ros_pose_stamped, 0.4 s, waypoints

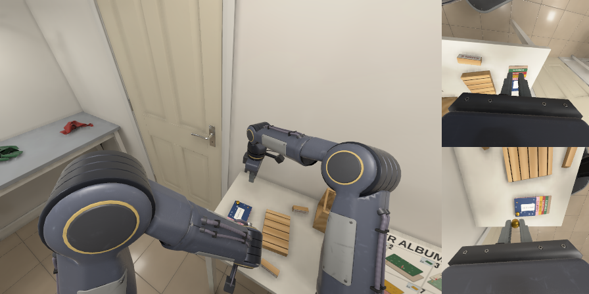R 557 -131 230, 0 -1 -100, -91 42 0, 17. L 311 -45 156, 36 5 -93, 41 89 20, 12. Base. Camera 60 3 775, 79 0 -61, 0 -100 0
right_pose: {position: {x: 0.5566, y: -0.1313, z: 0.2301}, orientation: {x: 0.537, y: -0.843, z: 0.003, w: 0.001}}
right_gripper: {position: 0.0167}
left_pose: {position: {x: 0.3112, y: -0.0446, z: 0.1563}, orientation: {x: 0.225, y: 0.956, z: 0.066, w: 0.174}}
left_gripper: {position: 0.0118}
base: {forward: 0.0000, left: 0.0000, turn_left: 0.000}

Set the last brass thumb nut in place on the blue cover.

right_pose: {position: {x: 0.5562, y: -0.1343, z: 0.2300}, orientation: {x: 0.537, y: -0.843, z: 0.001, w: -0.001}}
right_gripper: {position: 0.0002}
left_pose: {position: {x: 0.3108, y: -0.0473, z: 0.1563}, orientation: {x: 0.226, y: 0.956, z: 0.068, w: 0.176}}
base: {forward: 0.0002, left: 0.0058, turn_left: 0.007}
